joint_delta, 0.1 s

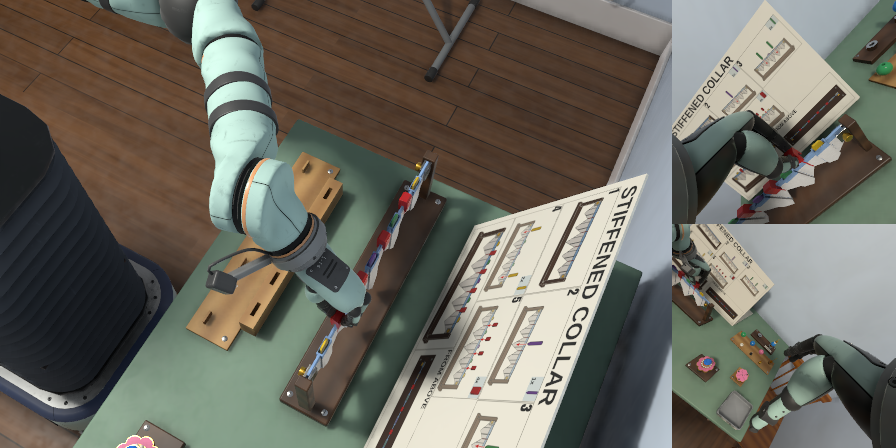R joints 156 93 -115 111 -105 90 -161, 468 -288 383, 0 0 -100, 100 0 0, 81, tips 13 -10 103, 18 89 104, 3 90 105. L joints 91 31 -62 64 77 -87 80, 690 58 146, 2 -1 -100, -100 -2 -2, 0, tips 12 -30 104, 14 -48 106, 6 -37 53. Torso joints 204. Camera 819 -183 904, -22 40 -89, 88 48 0

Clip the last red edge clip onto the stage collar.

L490505500517485499560499t507471485i506531481m500500500
